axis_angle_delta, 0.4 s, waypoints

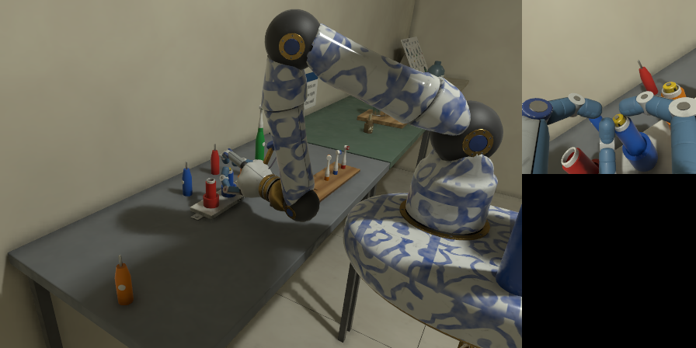R 559 17 897, 96 -28 2, -12 -48 -87, 18, tips 0 -17 131, 18 10 133, -12 4 132. Base. Camera 40 739 1274, 46 -79 -41, -86 -51 4

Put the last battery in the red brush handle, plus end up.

position: 0.0 0.0 0.6; gripper: 2.5; thumb: 0.0 -0.3 0.1; index: -0.1 0.0 0.0; middle: -0.6 0.6 0.1
base: 0.0 0.0 0.0
